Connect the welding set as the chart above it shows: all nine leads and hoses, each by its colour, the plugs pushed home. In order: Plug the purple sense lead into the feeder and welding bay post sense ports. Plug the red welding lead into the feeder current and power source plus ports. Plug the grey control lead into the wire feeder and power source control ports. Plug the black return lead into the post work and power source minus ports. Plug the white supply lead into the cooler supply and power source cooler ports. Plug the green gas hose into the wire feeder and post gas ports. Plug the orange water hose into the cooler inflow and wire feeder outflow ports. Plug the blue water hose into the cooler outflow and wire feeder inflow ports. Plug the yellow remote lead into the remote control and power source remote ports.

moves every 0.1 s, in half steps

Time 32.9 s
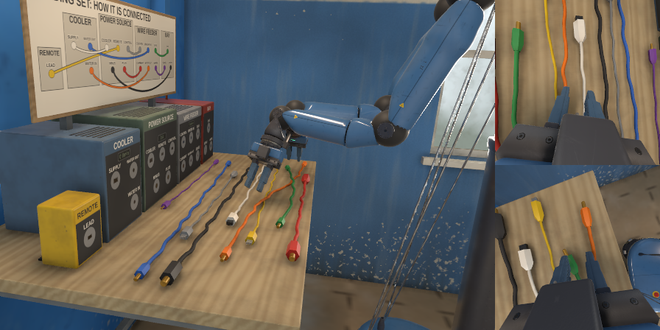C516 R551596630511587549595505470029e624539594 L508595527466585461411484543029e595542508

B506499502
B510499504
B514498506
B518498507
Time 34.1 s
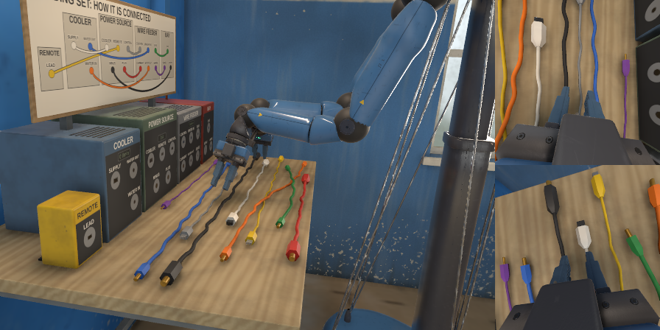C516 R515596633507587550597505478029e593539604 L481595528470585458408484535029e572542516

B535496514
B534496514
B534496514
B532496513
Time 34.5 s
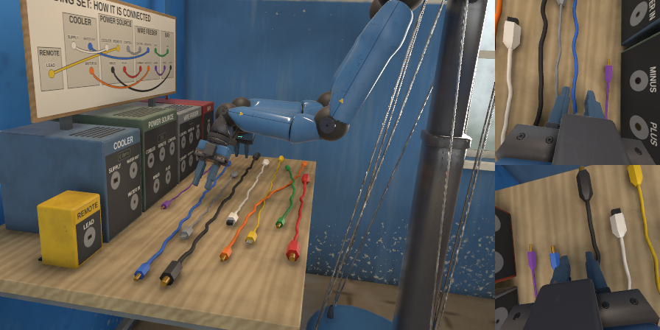C516 R497596634505587550598505482029e576539608 L468595527472585456406485531029e559542519

B530496512
B528496511
B526497511
B523497510
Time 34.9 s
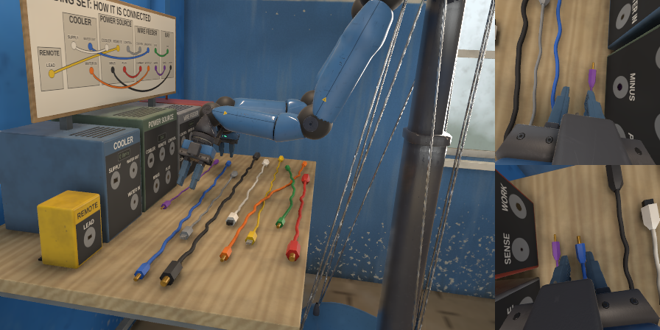C516 R483596634503587550599505486029e562539611 L457595526473585455405485528029e548542521

B519497508
B516498506
B513499505
B509499504
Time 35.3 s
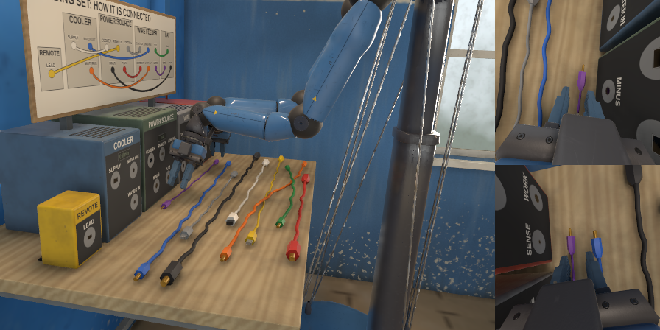C516 R475596634502587550599505488029e554539612 L451595525474585455405485526029e542542523

B504499502
hold
hold
hold
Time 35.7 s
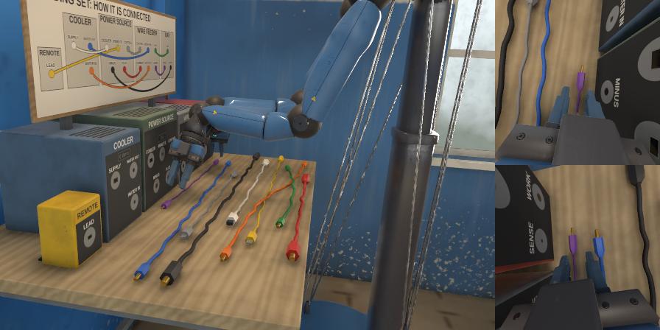C516 R474595634502587550599505488029e552539612 L451595525474585455405484526029e541542523

hold
hold
hold
R499504506 L495504495
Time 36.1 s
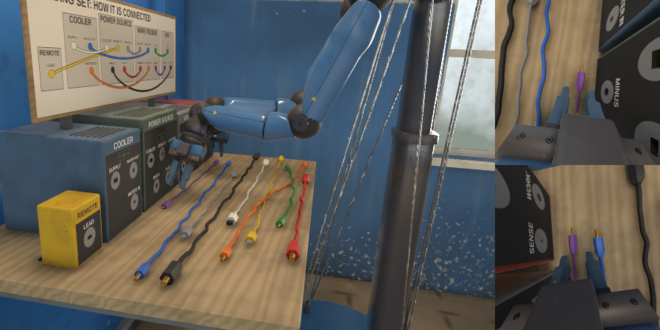C516 R474596634502587550599505488029e553539612 L451595525474585455405485526029e541542523

R499508516500500498500 L492506489
R496514529499500496500 L484512481
R493520536499500496500 L476520474
R493528534 L479528476
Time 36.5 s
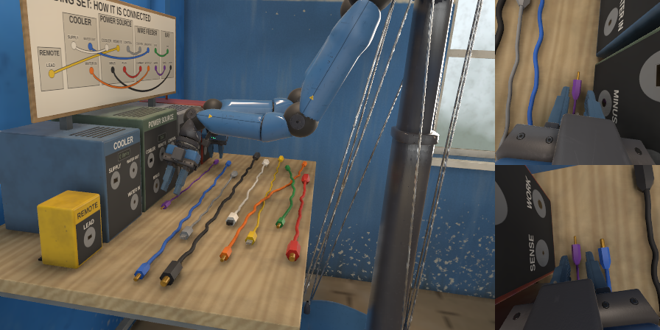C516 R473600641504587550599502488029e550538614 L447599520474585455405485526029e538541522

R495530527500500498500 L484530481
R500530518 L491530485
R502526508 L498526492500500500500
R503516504 L505516495499500494500
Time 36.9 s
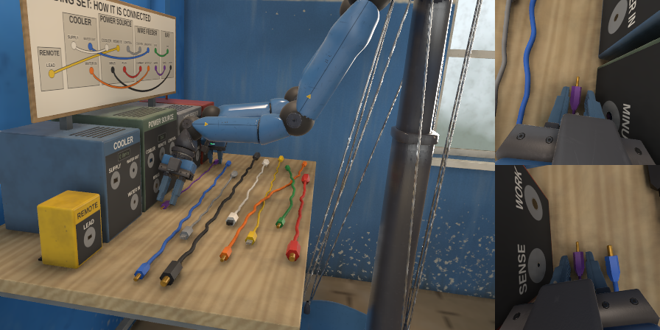C516 R473606644505587550599501488029e548537616 L446605518475586455404486525029e536540522

R502504502500500498500 L509506496498500488500
R502500500 L514504497495500485500
L514504497495500483500
R502500500 L510502500497500486500
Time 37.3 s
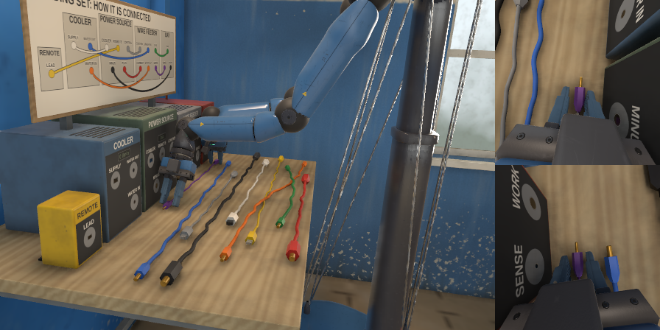C516 R473606644506587549599500488029e547536616 L448606517484586452403496526029e532538523

R502500500500500498500 L508500498498500492500
L504500499499500496500
hold
hold
R500498500500500500471 L500500500500500500472
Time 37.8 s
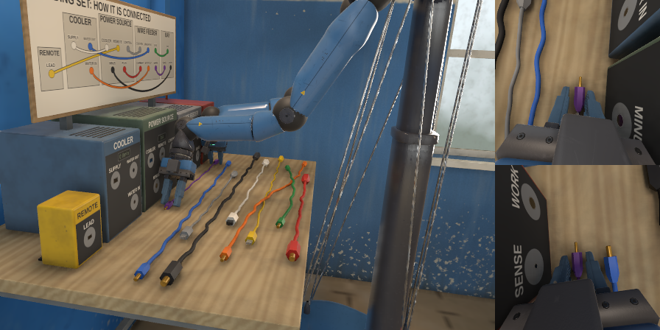C516 R473606644506587549599500488029e547536616 L449606517487587452403500526029e531537523

hold
hold
R502500500
hold
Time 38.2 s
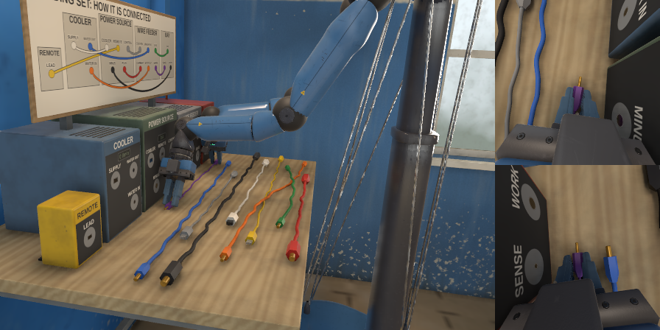C516 R473606644506587549599500488019e547536616 L449606517487587452403500526016e531537523

hold
R500500500
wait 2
R502490498500496500500 L502488502500502500500
R503476495500494500500 L505476503500506500500
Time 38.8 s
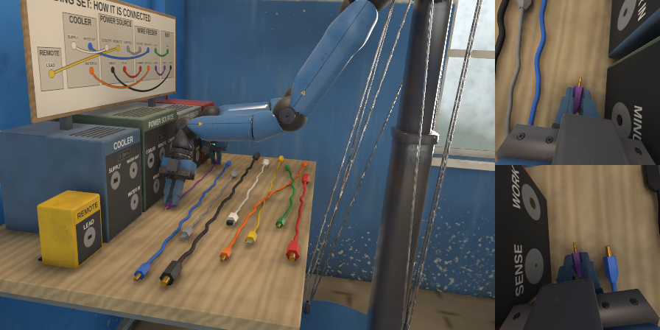C516 R473606644506587549599499489016e548537616 L449605517487587452404500526016e531538523

R507456493500488500500 L509456504500512500500
R512436487500482500500 L516436507500518500500
R513414485500476500500 L518414511500524500500
R515402483502472500500 L522402516498528500500
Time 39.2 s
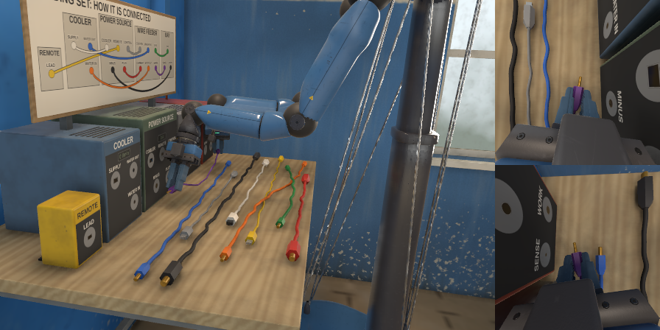C516 R475592641499587549600500503016e556541615 L451592519480587454408500539016e539542521

R515404485502468500500 L524402530498532500500
R514410489500466500500 L526410546500534500500
R511424494500466500500 L526424566500534498500
R508438498500464500500 L525438583500536498500
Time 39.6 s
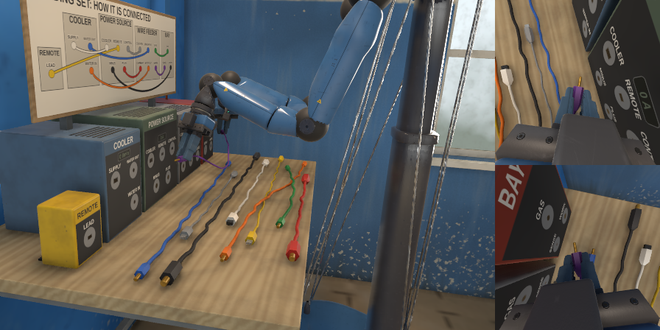C516 R478572638486587548596500528016e563544615 L457572529469587461421500561016e546544522

R505450503502464498500 L525450593500536500500
R507458505502466498500 L526458597500536500500
R507468505500466500500 L526468599500536500500
R507478505500464500500 L524478601500536500500
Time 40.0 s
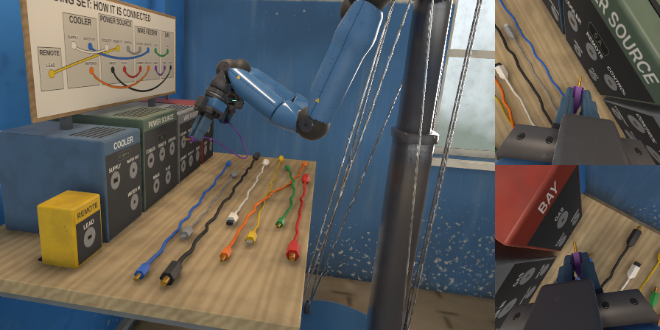C516 R480562639474587542585500553016e568545616 L463563550459586470441500581016e548543527

R507494503500464500500 L525492603500536500500
R507506503500464500500 L527506605500536500500
R507514505500464500500 L529516602502536500500
R507518505498464500500 L529520602502538500500
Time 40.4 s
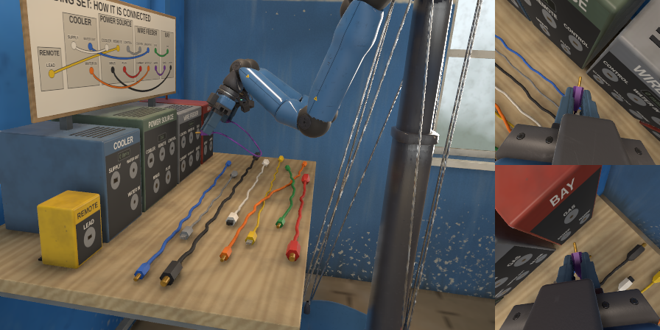C516 R481563640463587533567499575016e575547617 L468563573453586482466500594016e550543533

R507522503498462500500 L527522603500538500500
R509522502500462500500 L527522603500536500500
R509520502500464500500 L529520602502536500500
R507522503500464500500 L529522602502536498500
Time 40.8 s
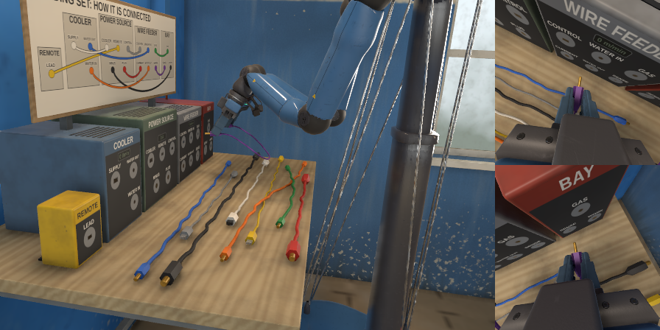C516 R483568641455587521542500591016e582548618 L474568597450586496493501600016e551541539

R503534504500466500500 L522534598502536498500
R495550505500470500500 L511550587502532500500
R483572505500480500500 L494570562502522500500
R473584505500490500500 L476586533500510500500
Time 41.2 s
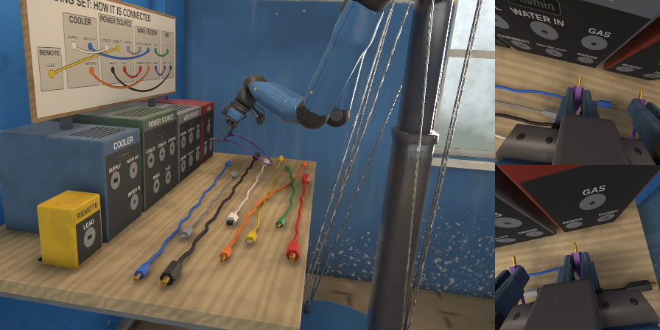C516 R481579642452587511521500598016e585548618 L477579616451587508516501599016e550539545

R469578506 L466582515
R469564506 L466566505
R473540505 L472540502502500500500
R480518504 L480520500
